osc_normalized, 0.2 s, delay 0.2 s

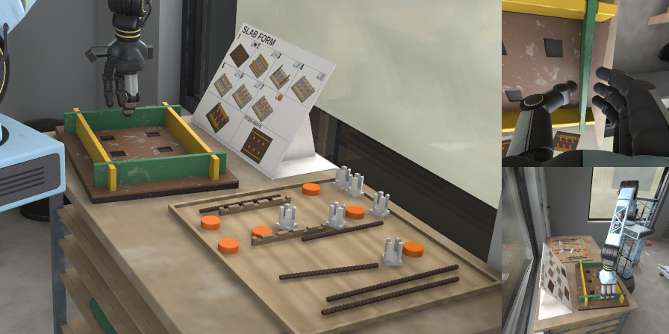R 770 465 888, 7 13 -99, 40 90 15, 29, tips 0 -27 176, 30 26 178, 0 25 178, -30 25 178. Camera -492 -1059 1556, 70 60 -39, 67 -74 6

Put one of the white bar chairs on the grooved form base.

[-0.037, -0.260, 0.012, -0.004, 0.010, 0.049, 0.52, 0.000, 0.000, 0.000, 0.000, 0.000, 0.000, 0.000, 0.000, 0.000, 0.000, 0.000, 0.000]
